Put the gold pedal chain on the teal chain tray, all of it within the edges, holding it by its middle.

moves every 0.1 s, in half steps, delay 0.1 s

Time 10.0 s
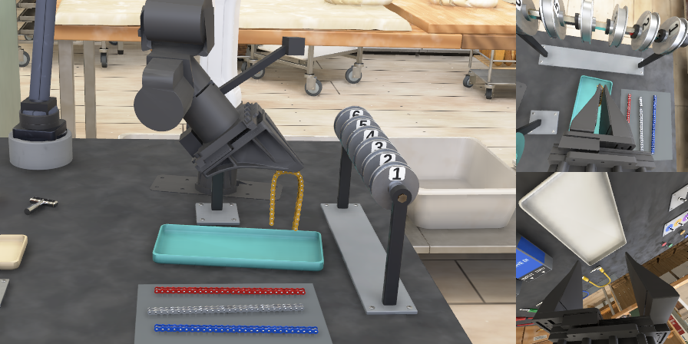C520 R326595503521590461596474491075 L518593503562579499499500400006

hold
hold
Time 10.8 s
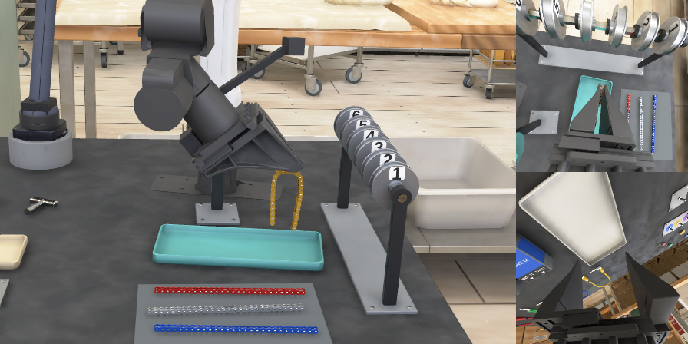C520 R326595503521590461596474491075 L518593503562579499499500400006

hold
L494518503
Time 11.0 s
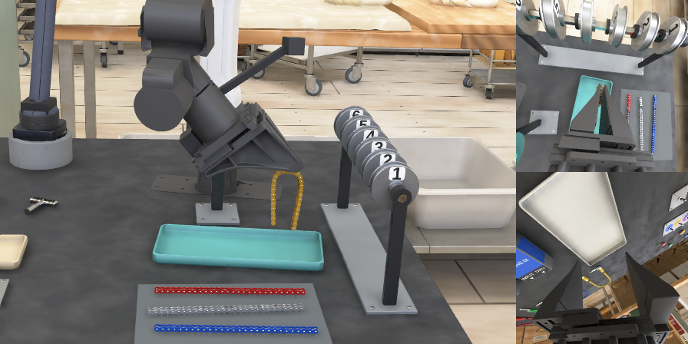C520 R326595503521590461596474491075 L518593503562579499499500400006

L484534505
L474542506502500501500
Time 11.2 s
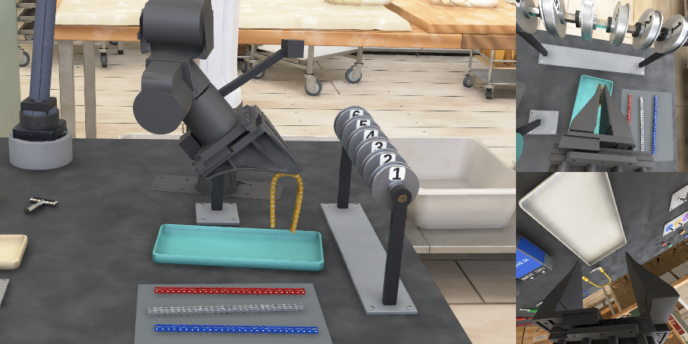C520 R326595503521590461596474491075 L517595503562579499499500400006

L463540505
L449534506499500502500
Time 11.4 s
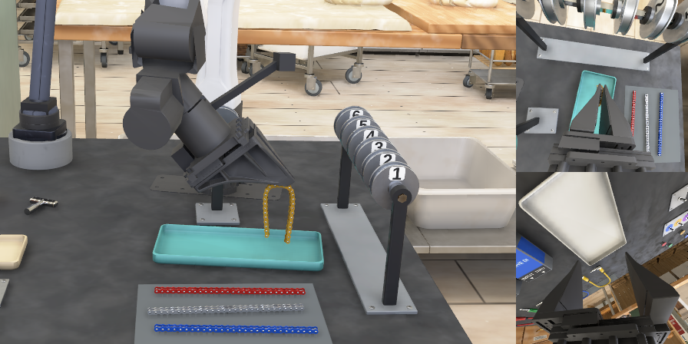C520 R326595503521590461596474491075 L514599504561579499499500400006

L436532508
L431532510501500503500
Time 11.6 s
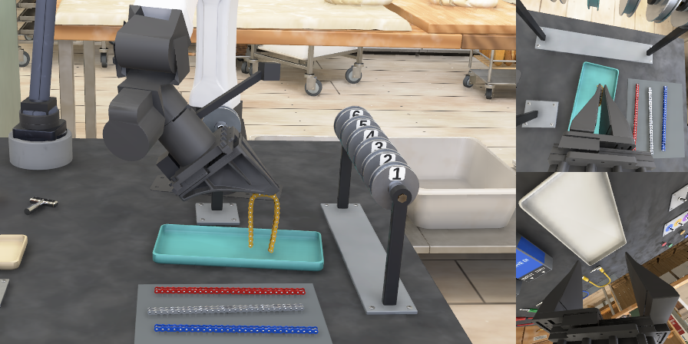C520 R326595503521590461596474491075 L508602504561579499499499400006

L431532510
L434536507
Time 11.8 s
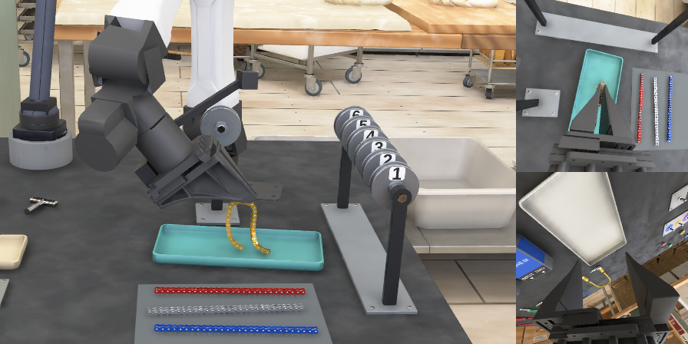C520 R326595503521590461596474491075 L501606505560580499499500400006

L441542504
L451544505
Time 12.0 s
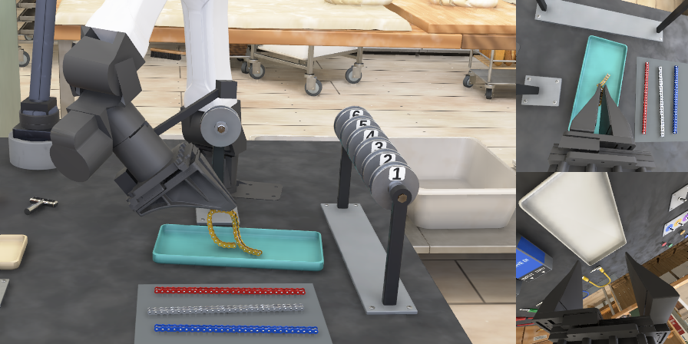C520 R326595503521590461596474491075 L496609506560580499499500400006

L463542505
L474534502
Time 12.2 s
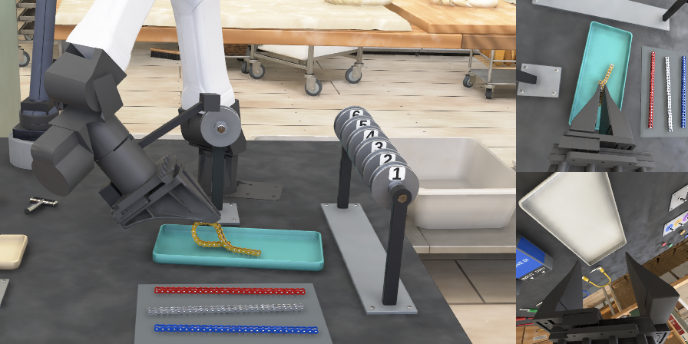C520 R326595503521590461596474491075 L491614507560580499499500400006

L484526500
L491514500
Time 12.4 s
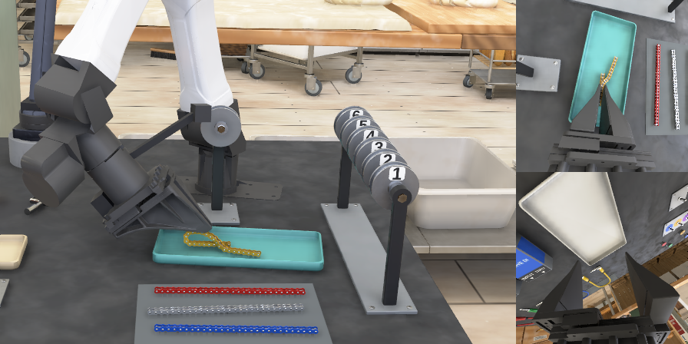C520 R326595503521590461596474491075 L489617507560580499499500400006

hold
hold
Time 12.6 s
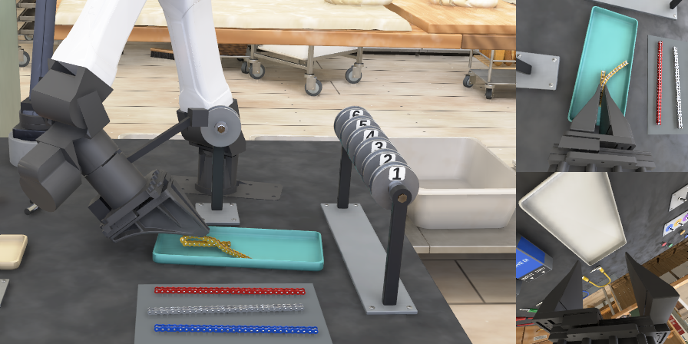C520 R326595503521590461596474491075 L488618507560580499499500400006

L499502502500500500518
hold
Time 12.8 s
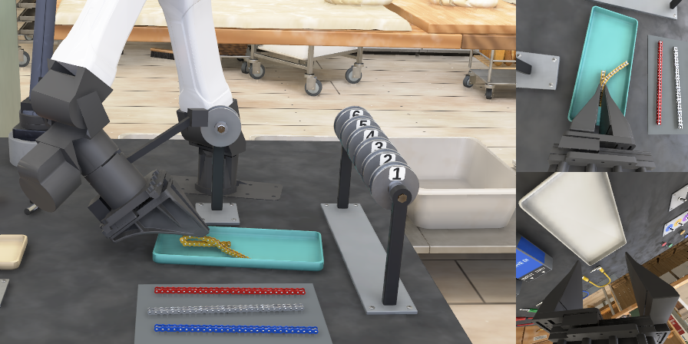C520 R326595503521590461596474491075 L488618507560580499499500400006

hold
L500502500
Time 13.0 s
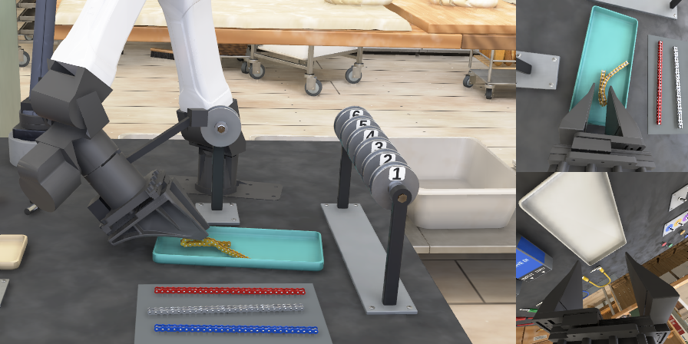C520 R326595503521590461596474491075 L488618507560580499499500400024

L500500500
L497494501
L497486501500500500516
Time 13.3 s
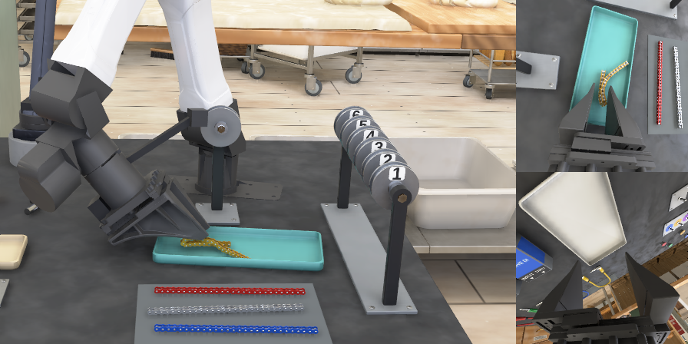C520 R326595503521590461596474491075 L488618507560580499499500400024

L494468503500500500500
L486452508500500500525
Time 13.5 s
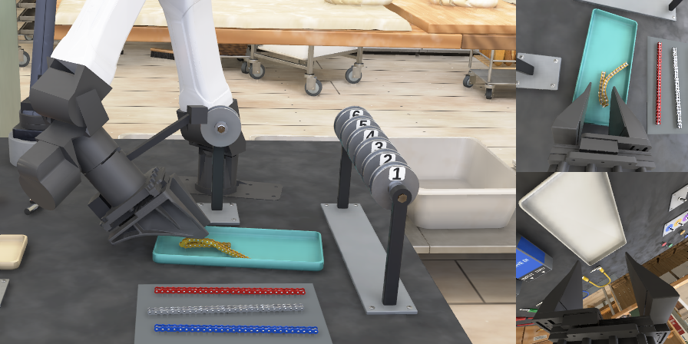C520 R326595503521590461596474491075 L488617507561580500499500400040

L470438518
L457430529499502502515
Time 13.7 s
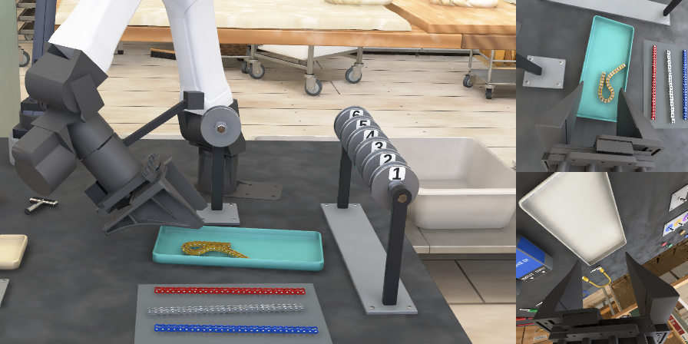C520 R326595503521590461596474491075 L486611508561580500499500400060

L447426539497506505500
L445428543493512508500
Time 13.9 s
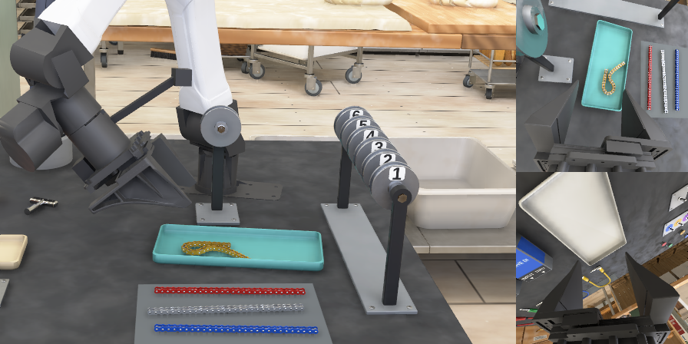C520 R326595503521590461596474491075 L481604511560580499498500400075

L452442538489520512500
L461456529486526517500
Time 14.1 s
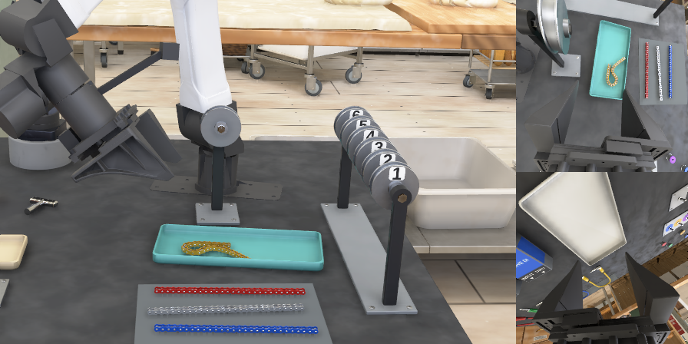C520 R326595503521590461596474491075 L475598515557582493493497400075

L479474518491520513500
hold
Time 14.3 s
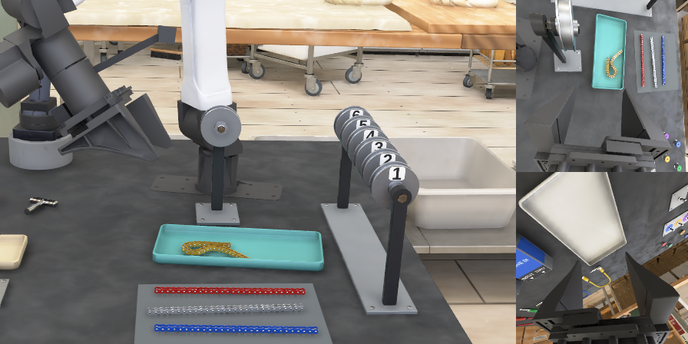C520 R326595503521590461596474491075 L473595517553584486486493401075

hold
L500500500
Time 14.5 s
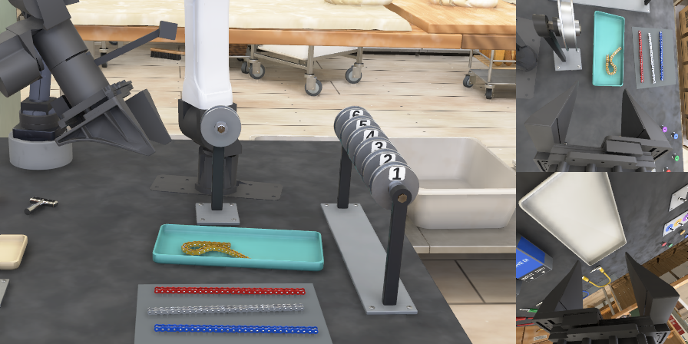C520 R326595503521590461596474491075 L471593518550585483482491402075

hold
hold
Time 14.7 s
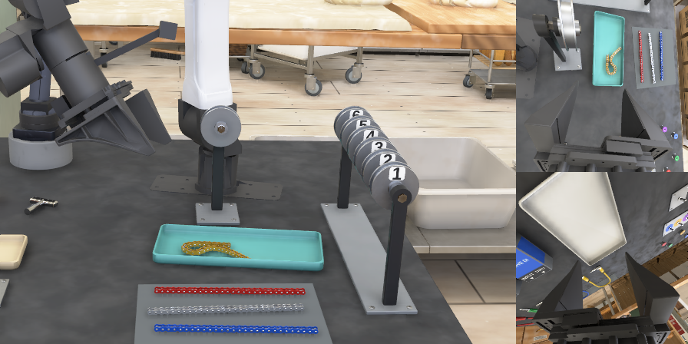C520 R326595503521590461596474491075 L471593518550585483482491402075

hold
hold
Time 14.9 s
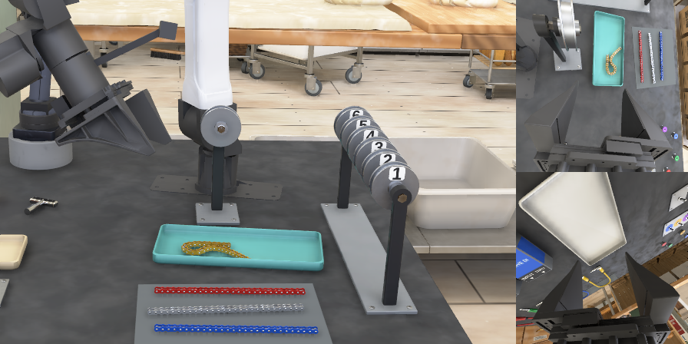C520 R326595503521590461596474491075 L471593518550585483483491402075

hold
hold
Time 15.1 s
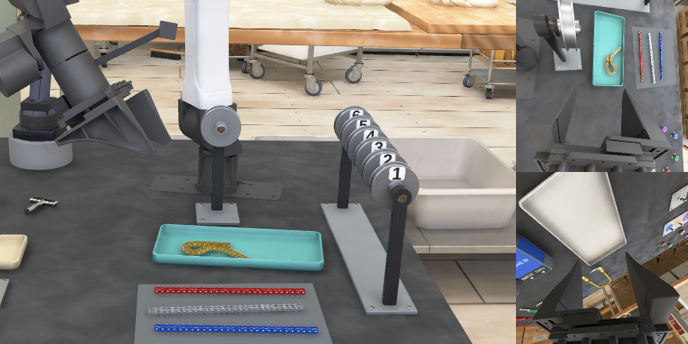C520 R326595503521590461596474491075 L471593518550585483483491402075

done
